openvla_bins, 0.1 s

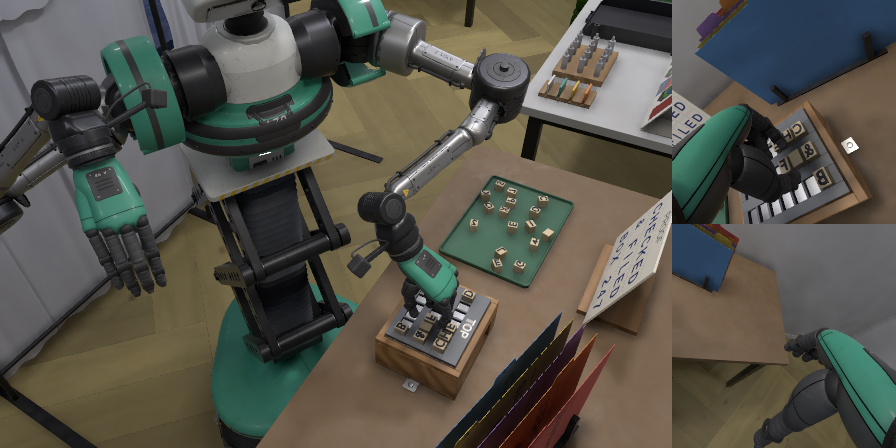R -262 39 822, 5 72 69, 48 59 -65, 96, tips 15 -12 123, 21 106 124, 4 106 125, -13 107 122, -28 104 102. L 153 158 1026, 1 69 72, -85 -37 37, 17, tips 15 -26 125, 15 -71 125, 6 -43 71, -10 -40 63, -22 -39 56. Base. Camera 954, -5 -71 -70

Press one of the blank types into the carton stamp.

128 128 128 128 128 128 255 128 128 128 128 128 128 128 128 128 128 128 128 128 128 128 124 127 130 128 127 129 40 128 128 128 128 129 128 128 128 128 128 128 128 128 128 128 128 128 128
